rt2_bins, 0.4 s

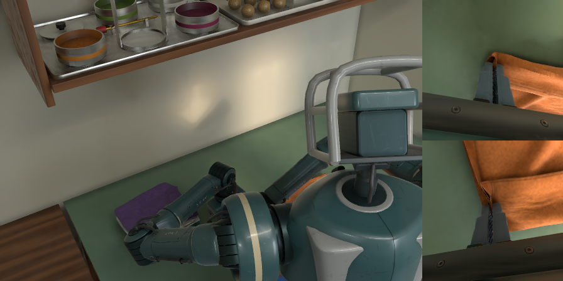R 326 108 18, 19 -2 -98, 42 -90 10, 3. L 435 162 18, 2 -12 -99, 41 -90 11, 3. Base. Camera -544 370 1075, 79 -13 -59, -19 -98 -4

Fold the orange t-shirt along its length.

0 130 120 146 136 131 125 247 131 120 146 136 131 125 255 128 128 128
